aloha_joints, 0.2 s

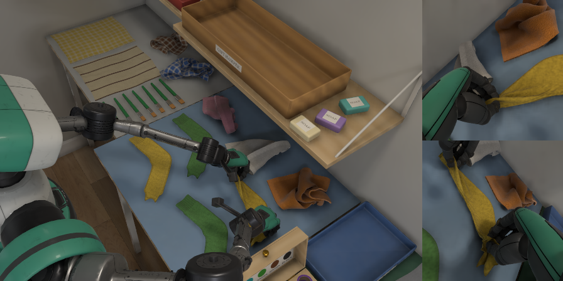R joints -62 135 36 99 55 -22 65, 561 -221 23, -1 0 -100, 96 28 -1, 0, tips 15 45 121, 20 58 125, 4 57 124, -12 55 122, -27 57 109. L joints 71 8 -76 65 30 -66 61, 630 -36 21, 0 0 -100, -100 3 0, 0, tips 16 -44 122, 21 -59 124, 4 -59 124, -12 -56 122, -27 -58 109. Torso joints 236. Base. Camera 98 -626 1092, 39 54 -75, 82 -58 1
[1.232, 0.137, -1.325, 1.134, 0.517, -1.156, 1.058, 0.00, 0.016, -0.044, 0.122, 0.021, -0.059, 0.124, 0.004, -0.059, 0.124, -0.012, -0.056, 0.122, -0.027, -0.058, 0.109, -1.078, 2.352, 0.621, 1.735, 0.964, -0.386, 1.143, 0.00, 0.015, 0.045, 0.121, 0.020, 0.058, 0.125, 0.004, 0.057, 0.124, -0.012, 0.055, 0.122, -0.027, 0.057, 0.109, 0.236, 0.000, 0.000, 0.000]

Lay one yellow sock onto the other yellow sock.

[1.253, 0.151, -1.305, 1.182, 0.533, -1.208, 1.050, 0.00, 0.017, -0.056, 0.117, 0.020, -0.050, 0.121, 0.004, -0.055, 0.123, -0.012, -0.055, 0.122, -0.027, -0.058, 0.109, -0.998, 2.353, 0.588, 1.771, 1.047, -0.396, 1.092, 0.00, 0.017, 0.057, 0.116, 0.020, 0.048, 0.121, 0.005, 0.054, 0.123, -0.012, 0.053, 0.122, -0.027, 0.056, 0.109, 0.236, 0.000, 0.000, 0.000]
